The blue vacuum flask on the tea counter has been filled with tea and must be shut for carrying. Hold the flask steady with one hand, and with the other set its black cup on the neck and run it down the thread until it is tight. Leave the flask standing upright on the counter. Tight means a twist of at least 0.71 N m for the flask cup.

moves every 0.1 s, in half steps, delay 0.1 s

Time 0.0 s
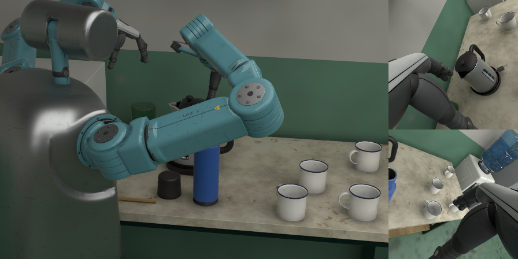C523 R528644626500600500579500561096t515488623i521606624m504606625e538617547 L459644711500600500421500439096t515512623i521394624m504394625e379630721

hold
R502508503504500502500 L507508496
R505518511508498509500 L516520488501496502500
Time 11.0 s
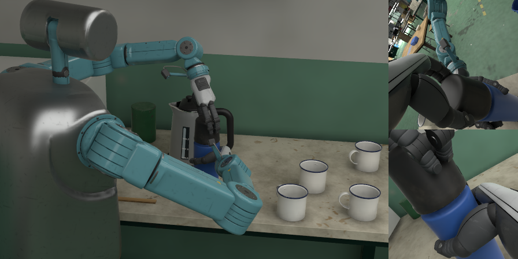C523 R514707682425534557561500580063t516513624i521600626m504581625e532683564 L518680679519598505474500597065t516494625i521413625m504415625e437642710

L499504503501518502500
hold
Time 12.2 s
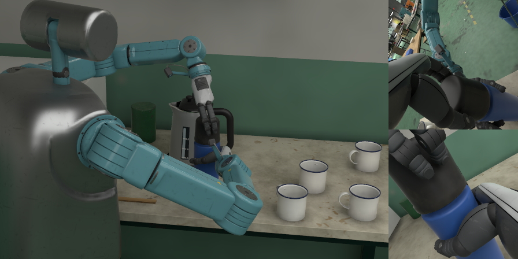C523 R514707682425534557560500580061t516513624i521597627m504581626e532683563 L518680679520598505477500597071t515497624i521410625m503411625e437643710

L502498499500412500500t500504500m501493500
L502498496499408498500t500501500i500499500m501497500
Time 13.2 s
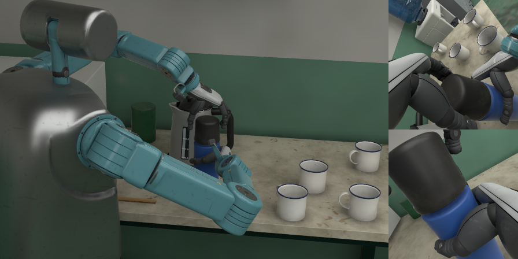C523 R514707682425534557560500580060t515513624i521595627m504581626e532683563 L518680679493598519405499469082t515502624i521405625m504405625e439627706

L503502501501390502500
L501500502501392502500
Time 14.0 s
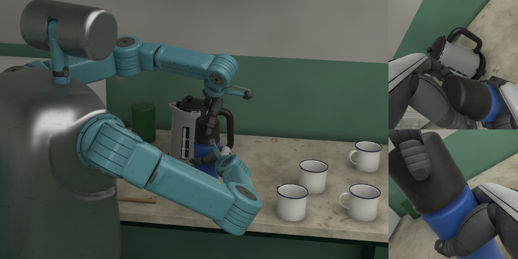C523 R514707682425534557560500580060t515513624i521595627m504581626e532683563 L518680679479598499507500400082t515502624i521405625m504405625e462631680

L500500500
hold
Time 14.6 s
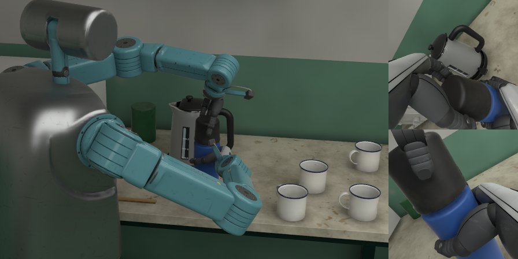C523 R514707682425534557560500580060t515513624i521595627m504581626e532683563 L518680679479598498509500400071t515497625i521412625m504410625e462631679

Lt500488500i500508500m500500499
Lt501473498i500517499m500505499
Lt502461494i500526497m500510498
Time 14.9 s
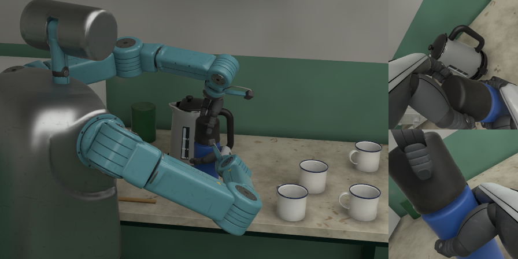C523 R514707682425534557560500580060t515513624i521595627m504581626e532683563 L518680679479598498509500400068t515496624i521413625m504414625e462631679

hold
L500500500500506500500t503461493i499528496m500513498
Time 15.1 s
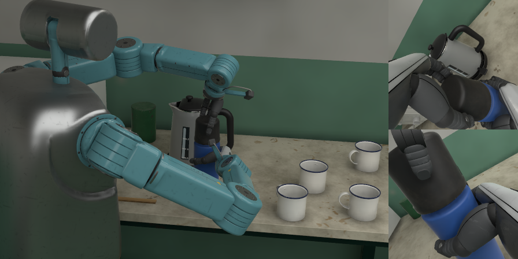C523 R514707682425534557560500580060t515513624i521595627m504581626e532683563 L518680679479598498509500400065t515494624i521413625m504414625e462631679

L500500500500518500500e493486511
L500500500500538500500
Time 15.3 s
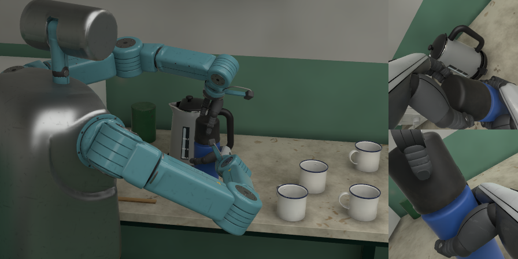C523 R514707682425534557561500580060t515513624i521595627m504581626e532683563 L518680679479598498507500400065t515494624i522413625m504414625e462631680

L500500500500562500500e469466542
L499500498500580500500
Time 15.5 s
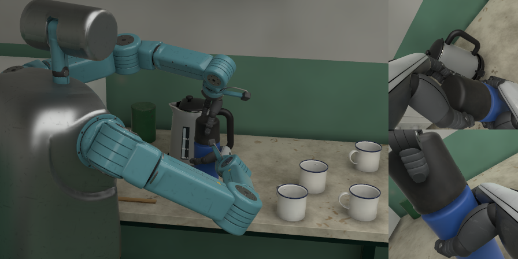C523 R514707682425534557561500580060t515513624i521595627m504581626e532683563 L518680679479598501495500400065t515494625i521414625m503415625e460629682

L496500498500586500500e450470561
L497500499500588500500
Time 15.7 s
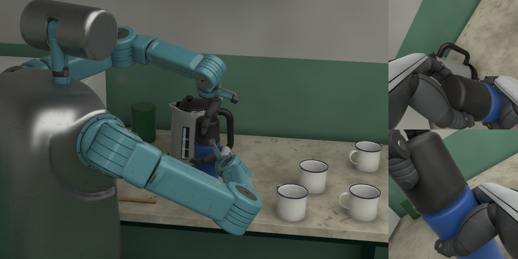C523 R514707682425534557561500580060t515514624i521595627m504581626e532683563 L518680679480598507467500406065t515494625i521414625m503415625e456625688

L497500499500588500500
L497500499500588500500
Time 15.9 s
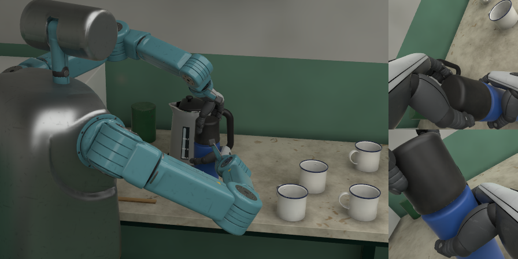C523 R514707682425534557561500580060t515514624i521595627m504581626e532683563 L518680679483598513439500421065t516494625i521414625m503415625e450623694

L497500499498586501500
L497500499498586501500
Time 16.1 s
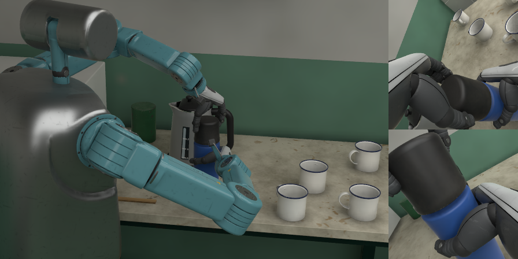C523 R514707682425534557561500580060t515513624i521595627m504581626e532683563 L518680679488598518417500444065t516494625i521414625m503415625e444624701

L497500499499588498500
L496502500499588498500
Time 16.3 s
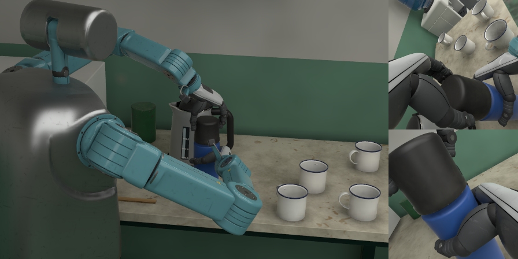C523 R514707682425534557561500580060t515513624i521595627m504581626e532683563 L518680679494598520404500473065t516494625i521413625m503415625e438625706

L497502502498588501500
L498502501498586501500
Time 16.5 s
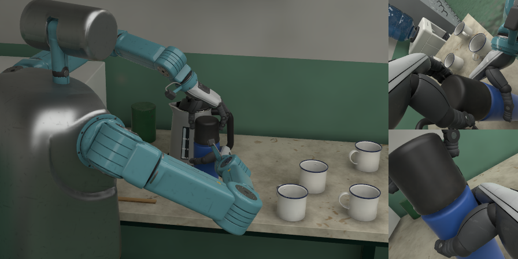C523 R514707682425534557561500580060t515513624i521595627m504581626e532683563 L518680679501598521400500505065t516494625i521413625m503415625e432628711

L499502503498586501500
L498502504500588500500
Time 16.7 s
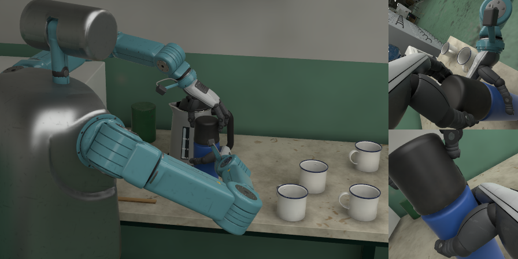C523 R514707682425534557561500580060t515513624i521595627m504581626e532683563 L518680679507598520407500535065t516494625i521413625m503415625e429631714

L498502504500588500500
L498500504500584500500
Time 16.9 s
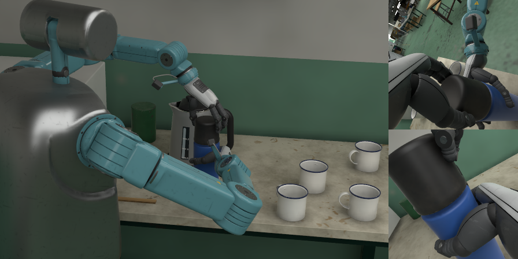C523 R514707682425534557561500579060t515513624i521595627m504581626e532683563 L518680679513598516422500563065t516494625i521413625m503415625e428636715

R502500499 L499502503500578500500e538524482
L499502503500566500500
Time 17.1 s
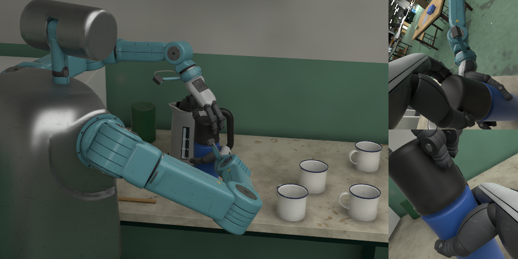C523 R514707682425534557561500580060t515514624i521595627m504581626e532683563 L518680679518598511445500583065t516494625i521413625m503415625e430640714

L499500503501554502500
L499500503501540502500t499461493m502512499
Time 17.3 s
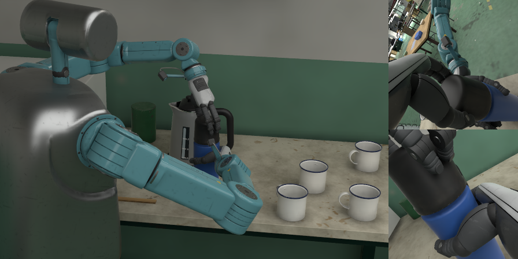C523 R514707682425534557561500579060t516514624i521595627m504581626e532682564 L518680679520598506467501594064t517494625i521413625m503415625e434642712

R502500499500498500500 L500502500500528500500
L499502498500516500500
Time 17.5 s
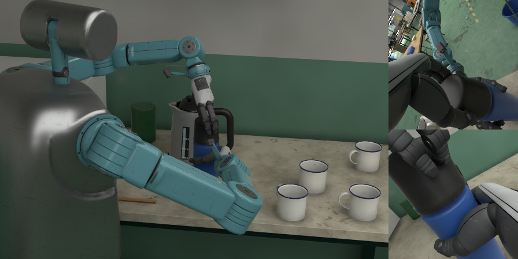C523 R514707682426534558561500579060t516514624i521595627m504581626e532682563 L518680679520598504481500598064t520494625i520413625m503416625e438642710

L497502499500508500500t495461492m502511498
hold
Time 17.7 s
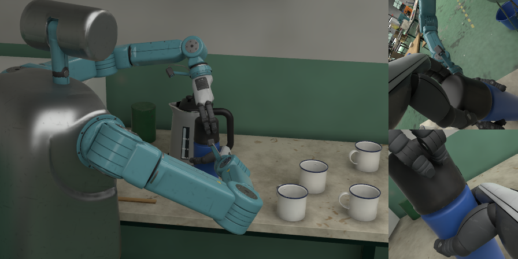C523 R514707682426534558561500579060t517514624i521595627m504581626e532682563 L518680679521598502487500599064t520494625i520414625m503416626e439643709

Lt493461492
Rt500535493
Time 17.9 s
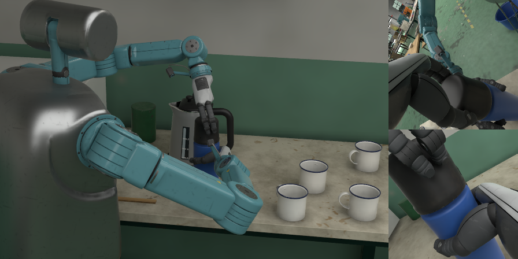C523 R514707682426534558562499579060t517514624i521595627m504581626e532682563 L518680679521598502487500599064t520494625i520413625m503416625e439643709

L499502498500508500500
L499502498500514500500
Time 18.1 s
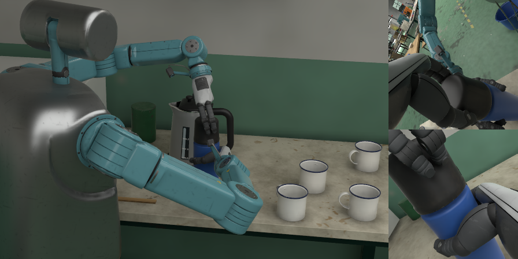C523 R514707682426534558562499579060t517514624i521595627m504581626e532682563 L518680679521598502487500599064t519494625i520413625m503416625e439643709

L498502501500522500500t492461492m503511498
L498502501500530500500
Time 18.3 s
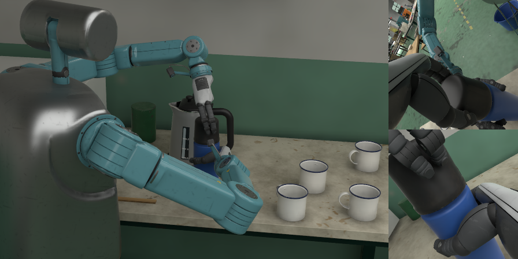C523 R514707682426534558562500579060t517514624i521595627m504581626e532682563 L518680679521598502490500599064t519494625i520413625m503416625e440643708

L498502501501534502500
Rt499535492 L499502498501536502500t490461492
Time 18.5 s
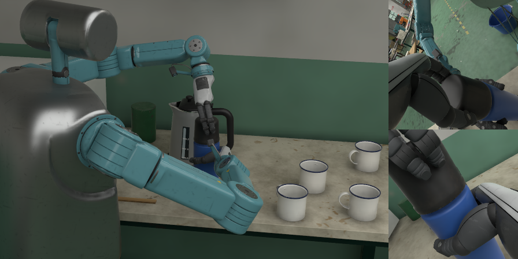C523 R514707682426534558562499578060t517514624i521595627m504581626e532682563 L518680679521598500498501600064t519494625i520413625m503416626e442643707

L497502499500534500500
L497502499502526499500
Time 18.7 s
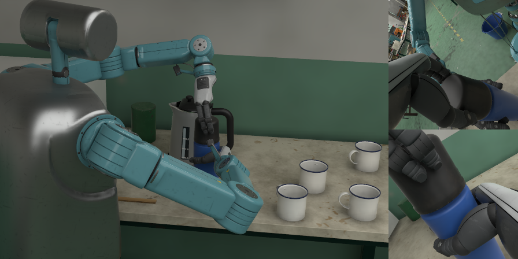C523 R514707682427534559562499578060t517514624i521595627m504581626e532682563 L518680679521598498509501600064t520494625i519413625m503416626e445643704

L497502499503518501500t488461492
Rt497534492
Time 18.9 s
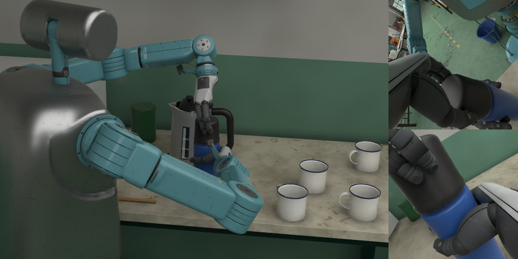C523 R514707682427534559563499578060t517514624i520595627m504581626e532682563 L518680679521598496516501599064t520494625i519413625m503416625e447643702

L497502499500510500500t486461492
hold
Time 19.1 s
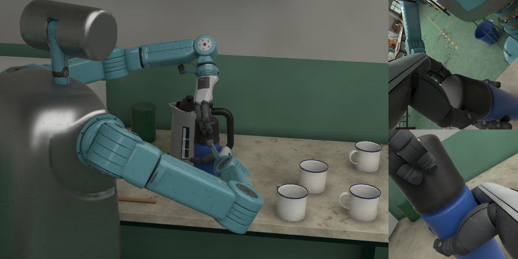C523 R514707682427534560563499578060t517514624i520595627m504581626e532682563 L518680679521598496517500599064t520494625i519413625m503416625e447643702

Lt485461491
Rt498520497i501494501m500492499 L497502499501508502500t491478498i501516499m502506499
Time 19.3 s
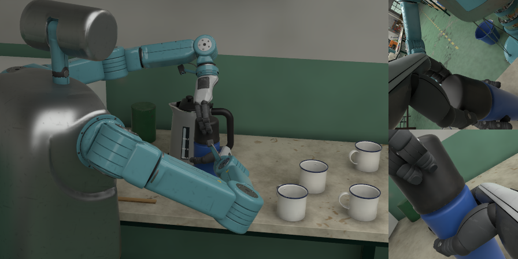C523 R514707682427534560563499578060t517514624i520595627m504581626e532682563 L518680679521598496517500598064t520494625i519413625m503416625e447643702

Rt500502500i500499500m500499500 L497502499501506502500t499498500i500501500m500501500
R501498497t500499500i500501500m500501500 L497502499501504502500t500501500i500499500m500499500
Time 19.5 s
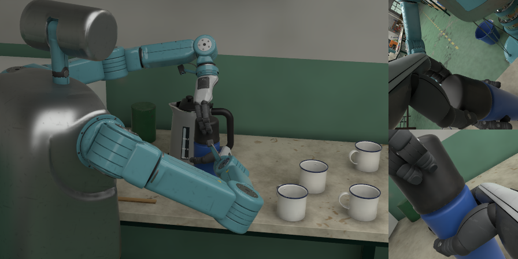C523 R514707682427534560563499578060t517514624i520595627m504581626e532682563 L518680679521598496517501598064t520494625i519413625m503416625e447643702

Rt500499500i500502500m500501500 L497502499500500500500t499501500i500498500m500498500
Rt500499500i500502500m500501500 L497498499500498500500t499501500i500498500m501498500
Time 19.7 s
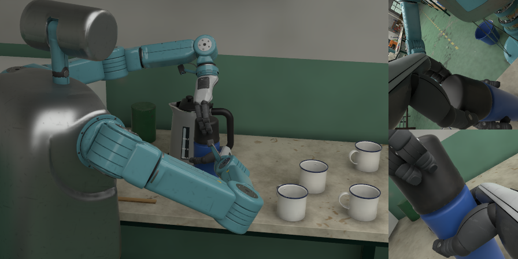C523 R514707682427534559562499578064t518511624i521596627m504583626e532682563 L518680679520598496517500598067t521496624i518412625m502415626e447643702

R499500498i500501500m500502500 L496488500502498499500t499502500i500498500m501497500e497486507
Rt499490500i500502499m500512499 L490472499502498499500t498506500i501493500m501492500
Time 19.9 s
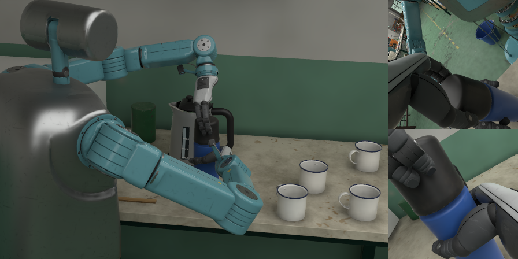C523 R514707682426534558561500579068t517509624i521600626m504583626e532683563 L518680679520598496516501599070t521496624i518410625m503413626e447643702

R499500498t498481499i500504498m500518499 L481452495500496500500t497510500i502488500m501485499
R501498497t499479497i500505498m500519499 L471444492500490500500t496513499i502489500m501481499
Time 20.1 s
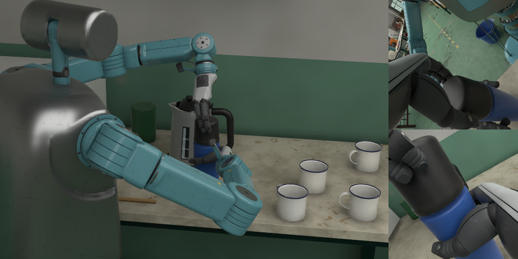C523 R514707682425534557561500579073t517506624i521601626m504587626e532683563 L517678679521598497515500599075t520499625i519408625m503410626e445641703

R506496494t499484497i501507498 L464446491500484500500t497510498m501488499
R515492486t499495499i501508497 L458452488500478500500i501496499m500496500
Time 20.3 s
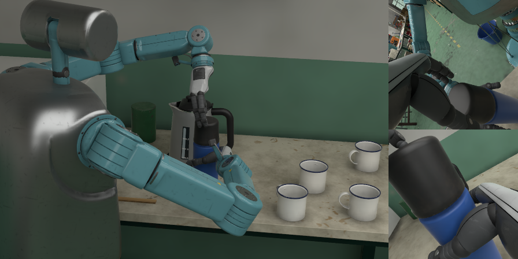C523 R514707681425534557560500580094t516492623i520601626m504601625e532683563 L514672678521598498512500599094t518507624i520398625m504398625e442638706

R529486478i501504498 L451458488498476501500e443480537
R541480468t500503501 L447464486498476501500t499500500e439480535
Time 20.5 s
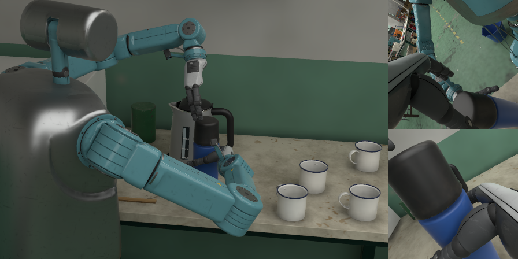C523 R516706680425534557560500580096t515485622i521605625m504606625e532683562 L510667677521598500504499600096t516512623i521396625m504393625e437637710

R551474457 L441472484498476501500e435486532
R558468446i500503499 L443478483498478501500e440492528
